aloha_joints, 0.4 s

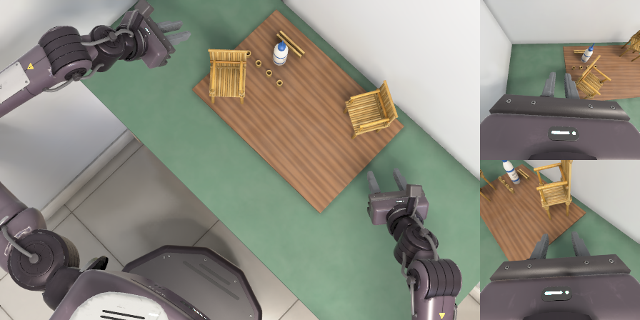R joints 41 66 -39 108 -50 -6 -104, 584 -210 97, 59 49 -64, 64 -77 -1, 46. L joints 87 82 -75 112 -52 -5 -80, 586 313 198, 72 -26 -64, -34 -94 1, 18. Torso joints 625. Base. Camera 234 -62 1330, 17 10 -98, 55 -84 0
[1.512, 1.430, -1.311, 1.962, -0.900, -0.088, -1.400, 0.16, 0.722, 1.147, -0.685, 1.890, -0.868, -0.113, -1.823, 0.42, 0.625, 0.000, 0.000, 0.000]

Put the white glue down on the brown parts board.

done
